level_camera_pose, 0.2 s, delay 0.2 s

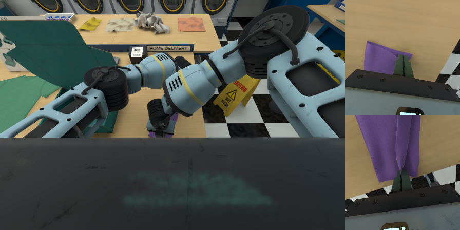R -48 536 199, -1 100 0, 99 1 -15, 2. L 38 534 423, -1 100 0, 99 1 -11, 2. Base. Head 0 60. Camera 559, 0 87 50, 100 0 0
R488634300499600500599501485002 L509634356499600500599501489002 B500500500 E500500

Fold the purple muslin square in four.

R489634299499600500599501485005 L511634356499600500599501489000
